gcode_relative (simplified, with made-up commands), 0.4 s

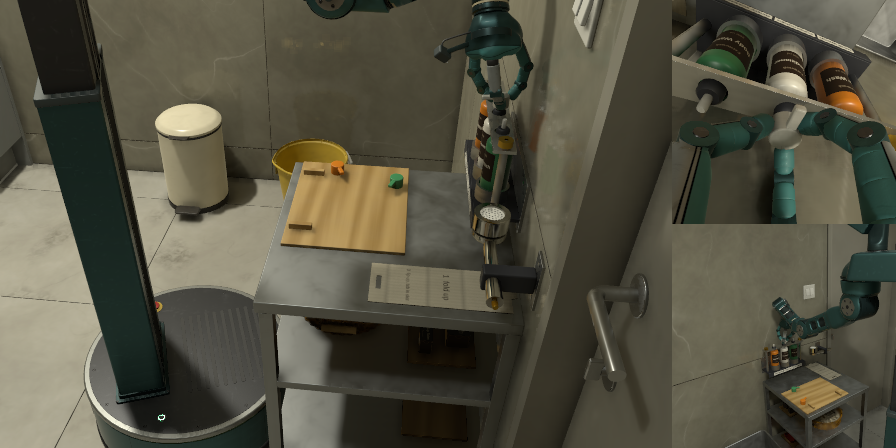R 616 -294 251, 28 -2 -96, 50 86 13, 21, tips 0 -18 151, 17 10 151, -17 10 151. Base. Camera 53 -1251 773, 21 77 -60, 97 -26 1

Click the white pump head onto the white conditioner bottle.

G91 G1 X0.7 Y-0.2 Z8.5 A0.0 B0.0 C0.0 S6.6
